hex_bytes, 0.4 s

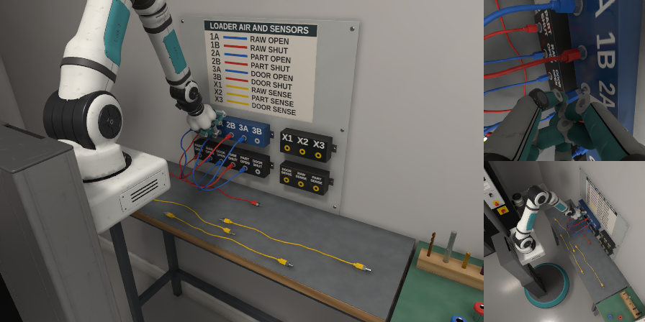R -132 516 1221, 23 81 54, 97 -18 -14, 14, tips 0 -6 145, -14 4 120, 15 22 108, -8 7 149, 20 7 92. Base. Camera 1646, -2 46 89, 100 4 0

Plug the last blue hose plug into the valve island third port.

81D81481A800800800FFF800800800800800800800800800800800800800800800800800800
